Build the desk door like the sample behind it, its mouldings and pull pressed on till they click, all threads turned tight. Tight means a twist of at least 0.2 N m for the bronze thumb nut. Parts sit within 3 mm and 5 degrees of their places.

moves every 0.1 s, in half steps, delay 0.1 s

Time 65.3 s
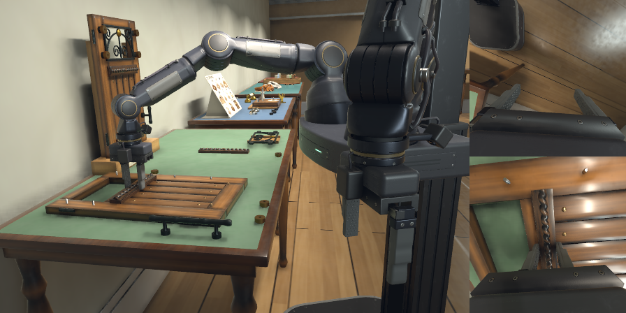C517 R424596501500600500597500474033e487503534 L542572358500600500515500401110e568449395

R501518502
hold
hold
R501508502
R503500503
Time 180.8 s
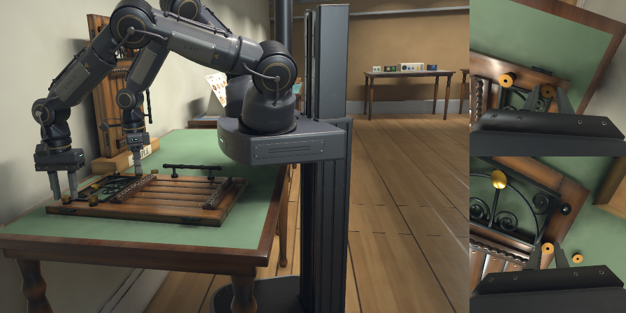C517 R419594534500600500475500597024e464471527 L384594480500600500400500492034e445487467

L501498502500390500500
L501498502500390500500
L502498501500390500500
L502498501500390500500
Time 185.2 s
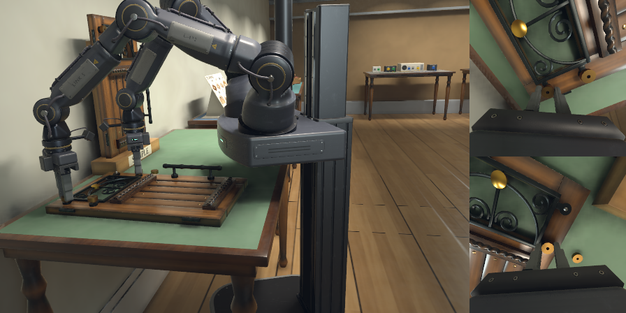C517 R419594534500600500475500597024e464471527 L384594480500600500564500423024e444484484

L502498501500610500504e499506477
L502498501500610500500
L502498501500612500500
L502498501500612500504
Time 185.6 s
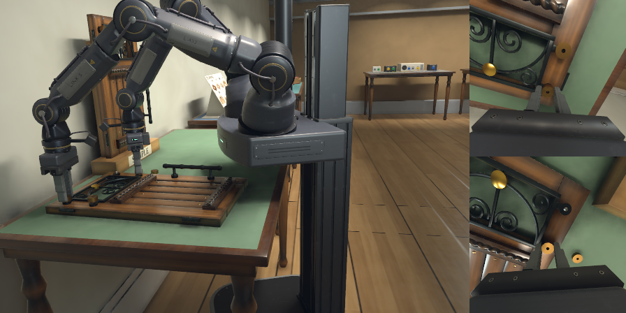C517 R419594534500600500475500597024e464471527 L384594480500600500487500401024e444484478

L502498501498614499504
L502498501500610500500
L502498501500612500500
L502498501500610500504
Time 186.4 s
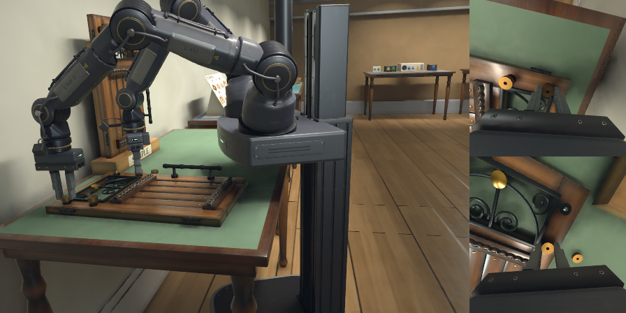C517 R419594534500600500475500597024e464471527 L384594480500600500402500520024e445488465

L501498502502612501504
L501498502502614501500
L501500502500610500504
L501500502499612502500
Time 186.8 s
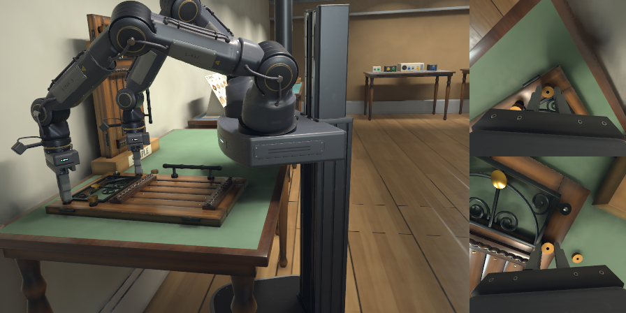C517 R419594534500600500475500597024e464471527 L384594480500600500448500585025e446491460

L501500502502612501504
L504500501500584500500
L504500501500538500504
hold
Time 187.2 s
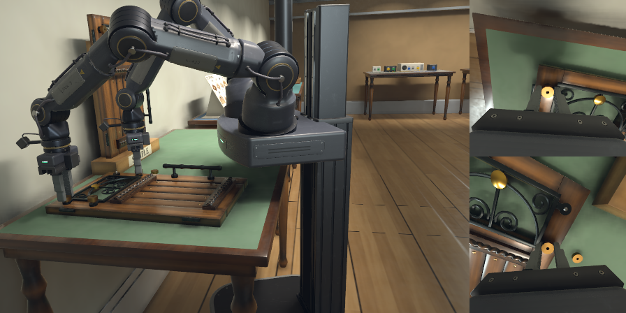C517 R419594534500600500475500597024e464471527 L384594480500600500519500598024e446493456

hold
hold
hold
L502498501500500500510
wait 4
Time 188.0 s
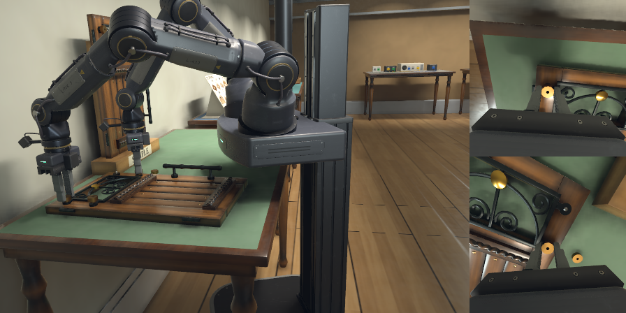C517 R419594534500600500475500597024e464471527 L384594480500600500523500597026e446494456

hold
L501498502500490500500
L501498502500452500500
L501498502500412500500
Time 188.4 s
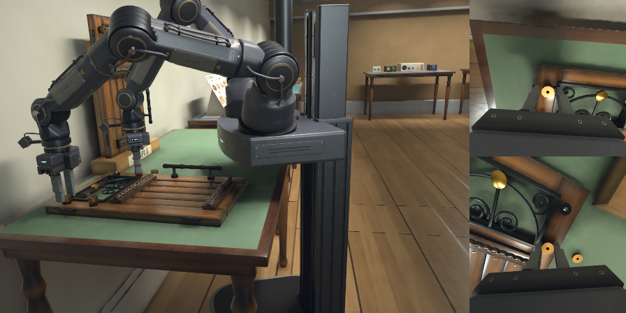C517 R419594534500600500475500597024e464471527 L384594480500600500520500598034e446493456

L501498502500394500500
L502498501500390500500
L502498501499392502500
L502498501500392500500
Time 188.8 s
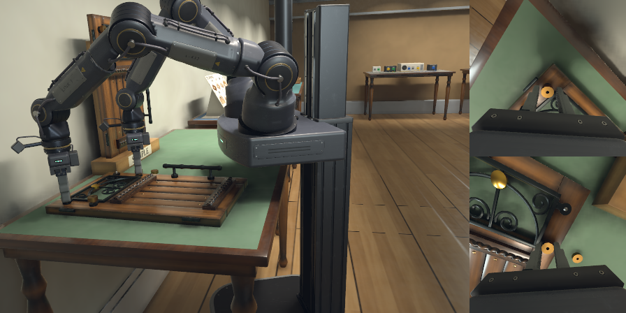C517 R419594534500600500475500597024e464471527 L384594480500600501449500586034e446491460

L501498502500390500500
L502498501498390499500
L502498501498390499500
L502498501500392500500
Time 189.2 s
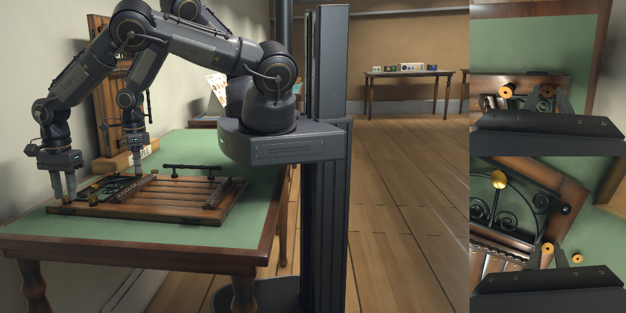C517 R419594534500600500475500597024e464471527 L384594480500600500402500522034e445488465

L502498501500390500500
L502498501500390500500
L502498501500390500500
L501498502500392500500
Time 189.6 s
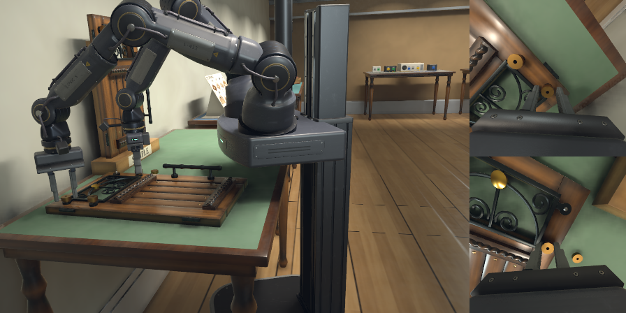C517 R419594534500600500475500597024e464471527 L384594480500600500417500444034e445486471

L501498502500392500500
L502498501500392500500
L504498501500390500500
L504500501498390499500
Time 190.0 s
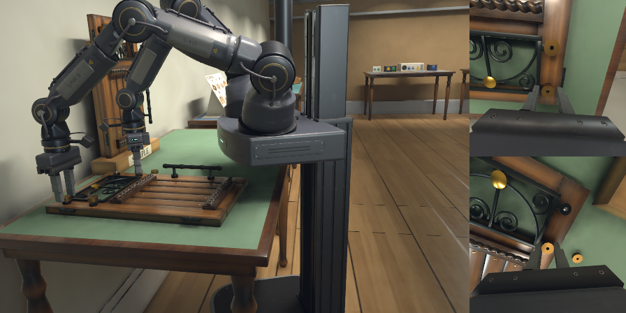C517 R419594534500600500475500597024e464471527 L384594480500600500484500401034e444484477

L502500501498392499500
L502498501500390500500
L502496501500392500500
L502498501500392500500
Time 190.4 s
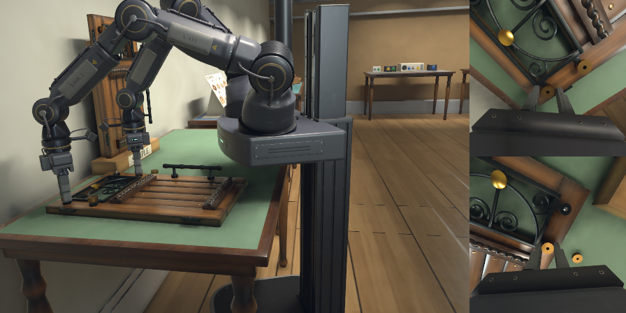C517 R419594534500600500475500597024e464471527 L384594480500600500562500421034e444484484

L501498502500390500500
L502498501500390500500
L502498501499392502500
L502500501499388502500
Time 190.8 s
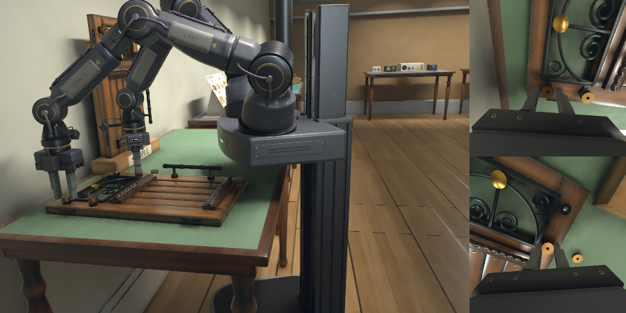C517 R419594534500600500475500597024e464471527 L384594480501600500599499490034e444485490

L502500501500390500500
L502498501500392500500
L502498501500392500500
L502498501500402500500
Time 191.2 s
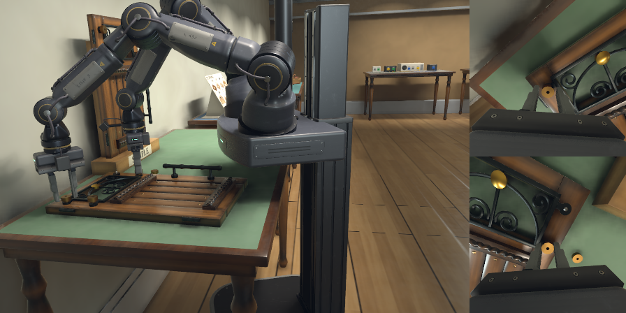C517 R419594534500600500475500597024e464471527 L384594480500600500574500567034e444487497

L501498502500442500500
L502498501500480500500
L502498501
hold
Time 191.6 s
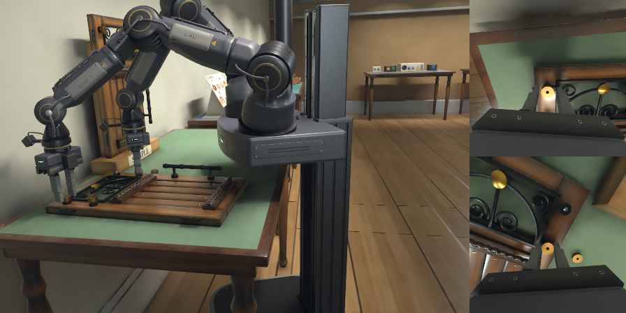C517 R419594534500600500475500597024e464471527 L384594480500600501536499593034e444488500

hold
L502498501500500500493
hold
hold
hold
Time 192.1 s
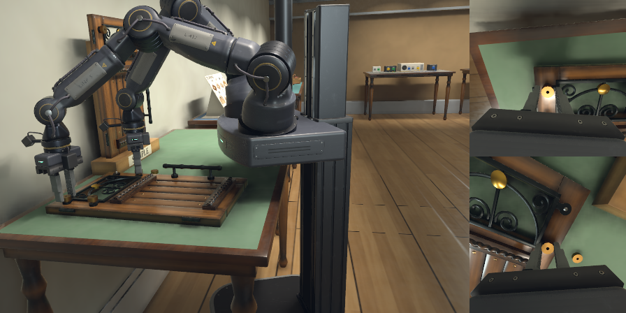C517 R419594534500600500475500597024e464471527 L384594480500600501536499593027e444488500

L502498501500500500493
hold
hold
L502498501500530500500
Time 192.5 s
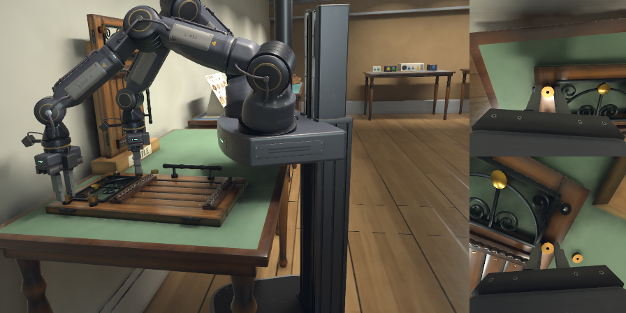C517 R419594534500600500475500597024e464471527 L384594480500600501536499593024e444488500

L502498501500574500493e499498489
L502498501500602500504
L502498501500610500500
L502498501500610500500
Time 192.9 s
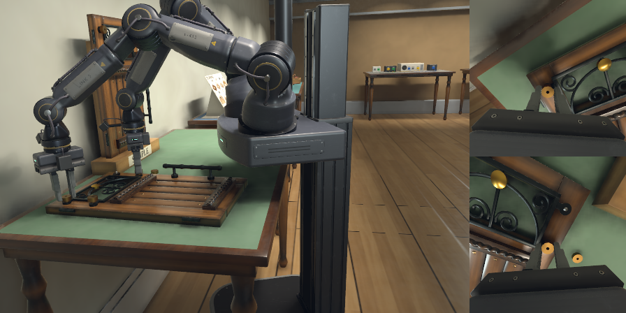C517 R419594534500600500475500597024e464471527 L384594480501600500580499560024e444487498

L502498501500610500500
L502498501500612500500
L502498501500612500500
L502498501500610500504
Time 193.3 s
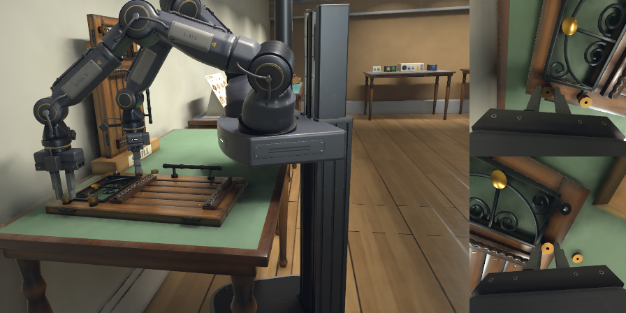C517 R419594534500600500475500597024e464471527 L384594480500600500598500483024e444485492

L502498501500610500500
L502498501500610500504
L502498501500614500500
L502498501500612500504
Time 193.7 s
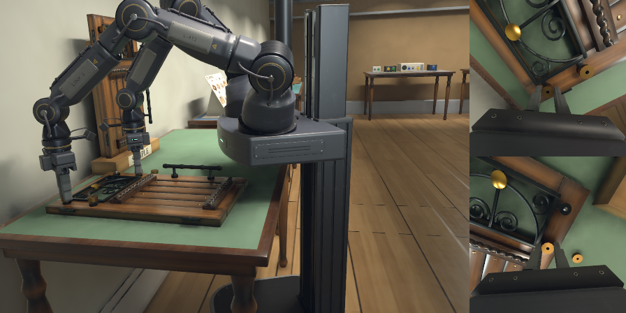C517 R419594534500600500475500597024e464471527 L384594480500600500556500417024e444484485

L502498501501614498504
L502498501500610500500
L502500501500612500500
L502500501500610500504
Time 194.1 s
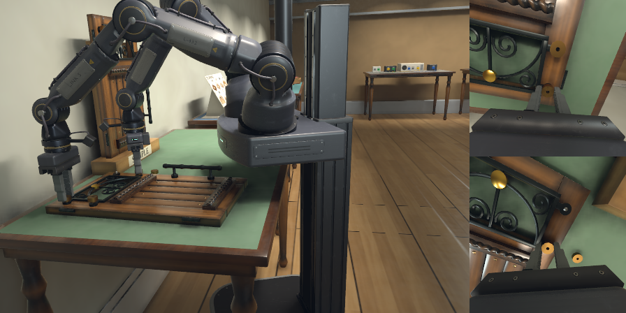C517 R419594534500600500475500597024e464471527 L384594480500600500477500403025e444484477

L501500502500612500504
L502498501500612500500
L502498501500612500500
L502498501500612500504
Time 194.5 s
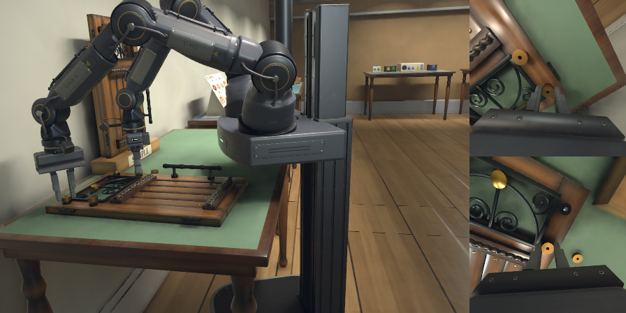C517 R419594534500600500475500597024e464471527 L384594480500600500413500451025e445486471

L501498502500610500504
L502498501500612500500
L502498501500610500500
L501498502500608500504
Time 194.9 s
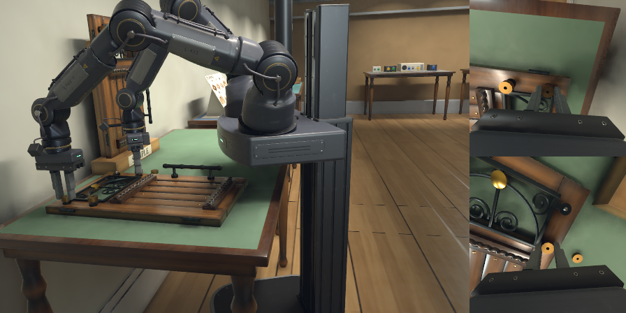C517 R419594534500600500475500597024e464471527 L384594480500600500405500530025e445488465

L501500502502612501504
L501500502502612501500
L501500502500610500504
L501498502499610502500
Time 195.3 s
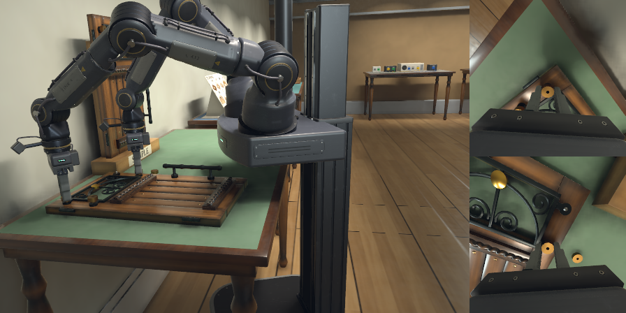C517 R419594534500600500475500597024e464471527 L384594480500600500456500590025e446491459

L501498502502614501504
L501498502500582500500
L502500501500538500504
hold
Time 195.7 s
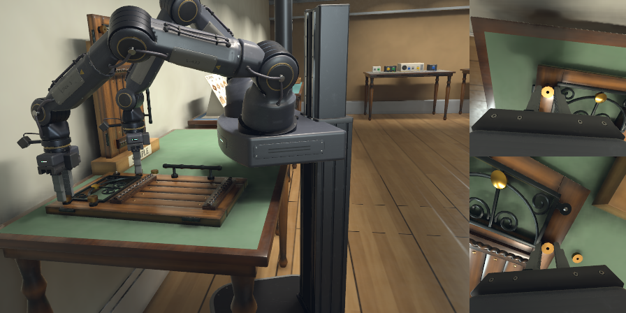C517 R419594534500600500475500597024e464471527 L384594480500600500521500598024e446494456

hold
hold
hold
hold
L504500501500500500510
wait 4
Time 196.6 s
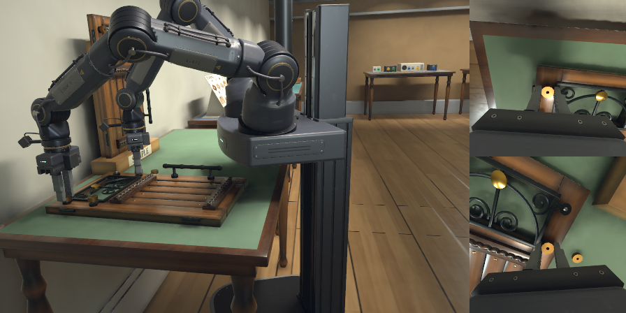C517 R419594534500600500475500597024e464471527 L384594480500600500523500597024e446494456

hold
L499496502500490500500
L499496502500450500500
L502498501500412500500
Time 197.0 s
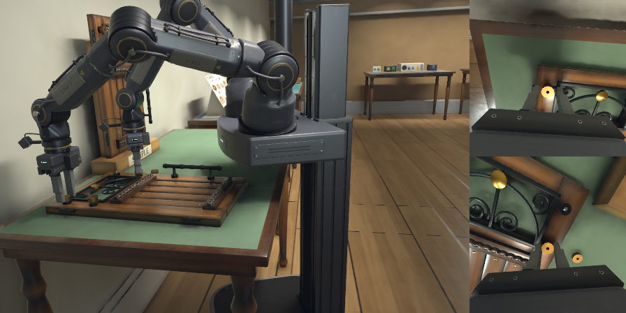C517 R419594534500600500475500597024e464471527 L384594480500600500520500598034e446494456

L502498501500396500500
L502498501500390500500
L501498502500390500500
L503498503498390499500
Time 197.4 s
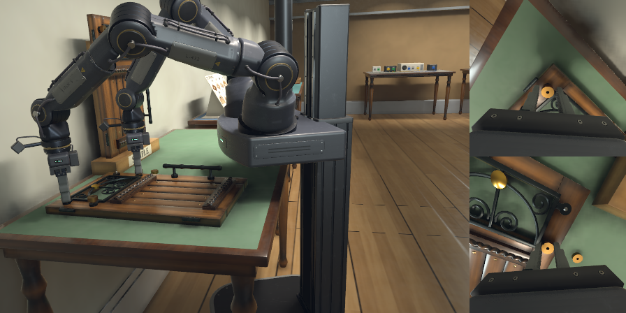C517 R419594534500600500475500597024e464471527 L384594480500600501450499587034e446491459

L502498501498390499500
L502498501500392500500
L502498501500392500500
L502498501500390500500
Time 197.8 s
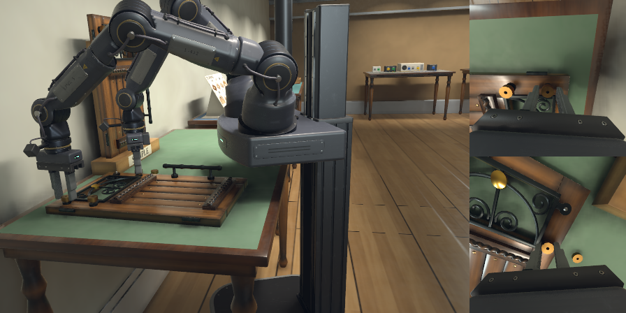C517 R419594534500600500475500597024e464471527 L384594480500600500403500523034e445488465

L501498502498390499500
L502498501498390499500
L502498501500390500500
L502498501500392500500
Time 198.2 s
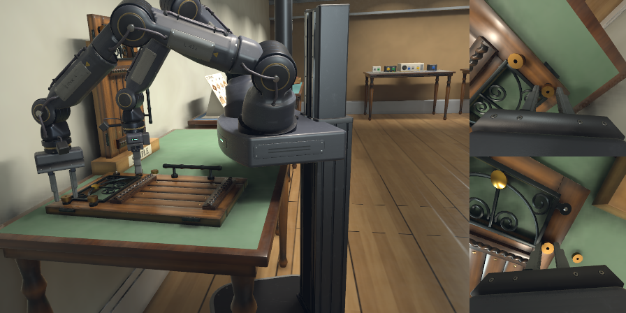C517 R419594534500600500475500597024e464471527 L384594480500600500417500444034e445486471

L502498501500388500500
L501498502500390500500
L502498501500390500500
L502498501498390499500
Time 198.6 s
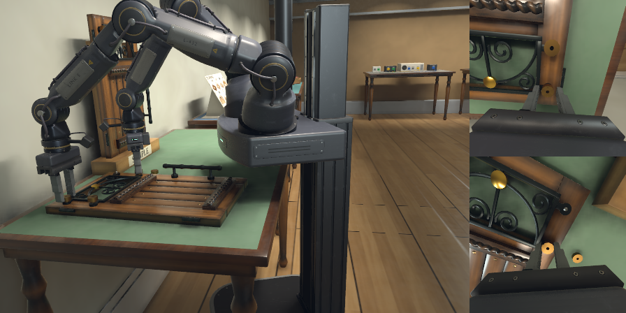C517 R419594534500600500475500597024e464471527 L384594480500600500484500401034e444484477

L502498501498390499500
L501498502500392500500
L502498501499388502500
L504498501500390500500
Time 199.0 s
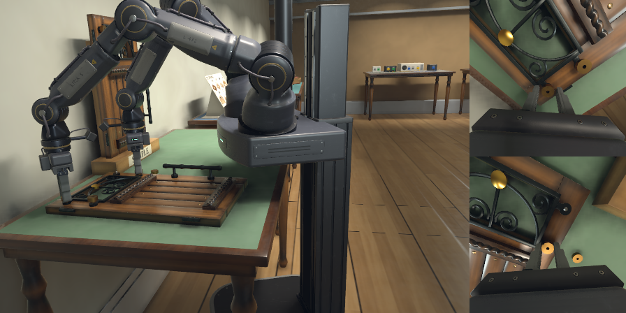C517 R419594534500600500475500597024e464471527 L384594480501600500561500421034e444484484

L504500501500392500500
L502500501500390500500
L502498501500392500500
L502498501500392500500e500512535
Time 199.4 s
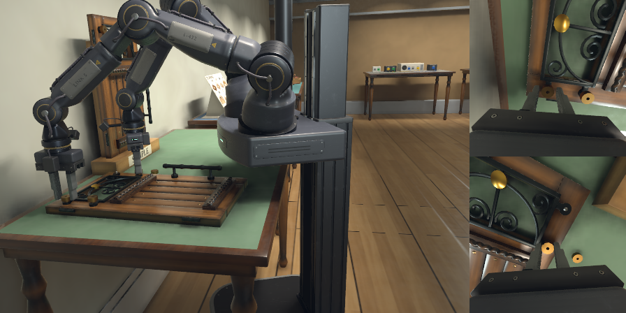C517 R419594534500600500475500597024e464471527 L384594480500600500600500491034e444485490

L501498502500392500500
L502498501498390499500
L502498501498390499500
L502498501499402502500
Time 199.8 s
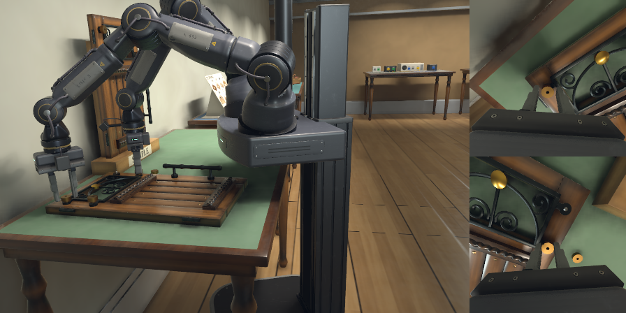C517 R419594534500600500475500597024e464471527 L384594480501600500575499567034e444487497

L502498501499442502500
L502498501500480500500
hold
hold
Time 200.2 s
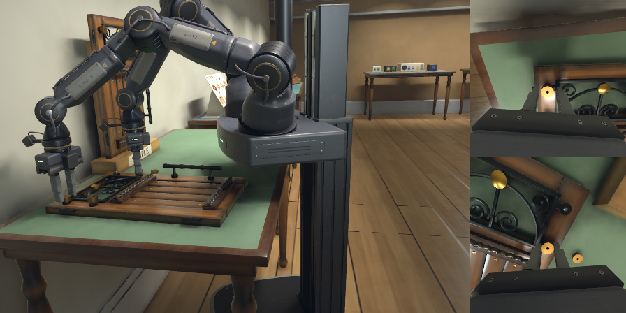C517 R419594534500600500475500597024e464471527 L384594480500600500536500593034e444488501

L502498501500500500493
hold
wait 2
L502500501500500500493
hold
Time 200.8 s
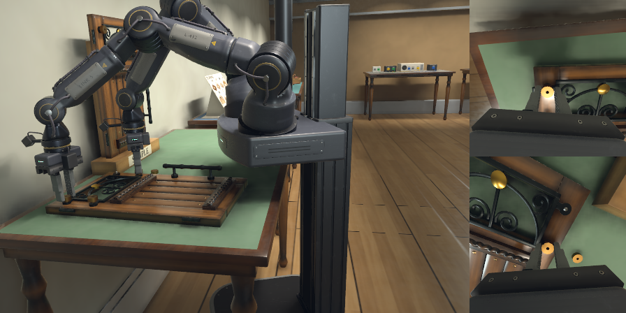C517 R419594534500600500475500597024e464471527 L384594480500600501536499593027e444488501

L502498501500500500493
hold
L502500501500512500500
L502500501500550500500
L502500501500590500500
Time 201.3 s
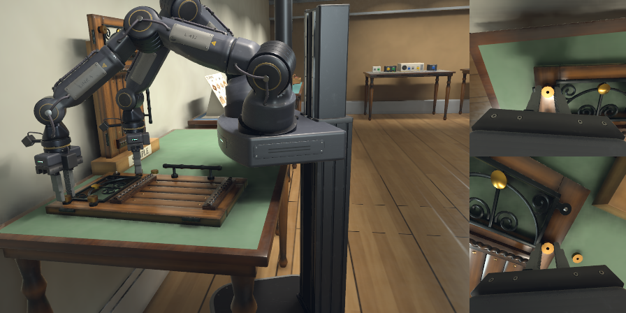C517 R419594534500600500475500597024e464471527 L384594480500600500539499592025e444488500

L502498501500608500504
L502498501500610500500
L502498501502610501504
L502498501502612501504
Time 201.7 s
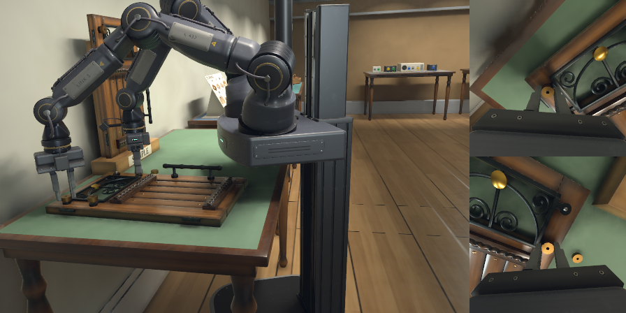C517 R419594534500600500475500597024e464471527 L384594480501600500590500544025e444486495

L502498501500614500500
L502498501500614500500
L502498501500610500504
L502498501500614500504
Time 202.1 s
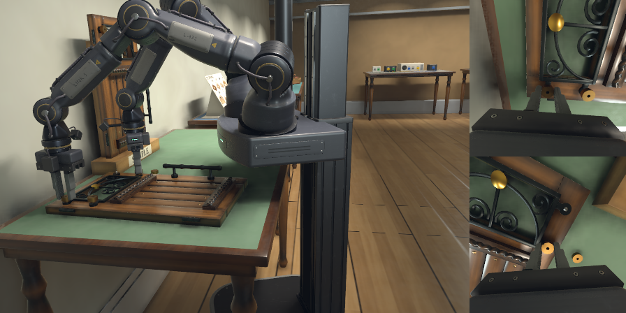C517 R419594534500600500475500597024e464471527 L384594480500600500594500465025e444485488

L502498501500614500500
L502498501500610500500
L502498501500608500504
L502498501500612500504
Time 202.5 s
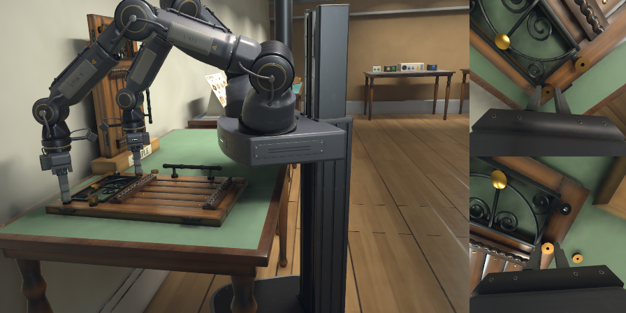C517 R419594534500600500475500597024e464471527 L384594480500600500538500407025e444484481

L502498501500610500500
L502498501500612500504
L502498501500610500500
L502498501500612500504
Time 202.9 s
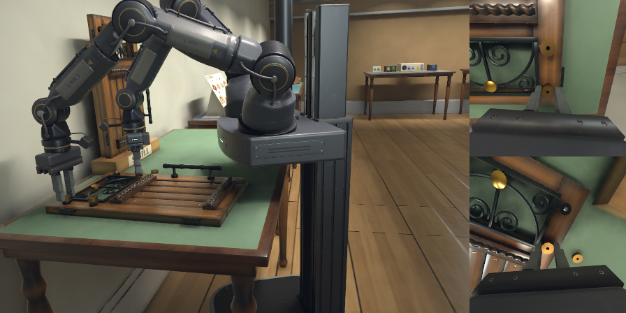C517 R419594534500600500475500597024e464471527 L384594480500600500457500409026e445485474

L502498501500610500500
L502498501500608500504
L501498502500612500500
L501500502500614500504
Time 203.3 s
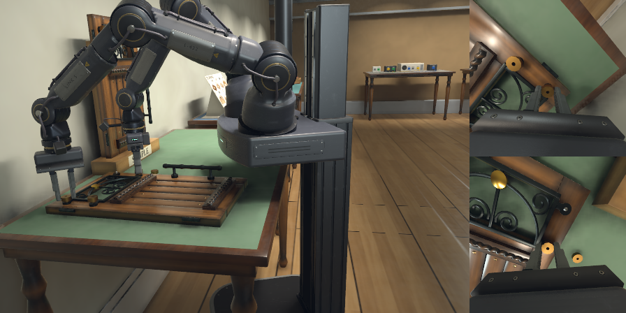C517 R419594534500600500475500597024e464471527 L384594480500600500405500468026e445486468

L502500501500610500500
L502500501500610500504
L501498502502610501504
L501498502502612501500
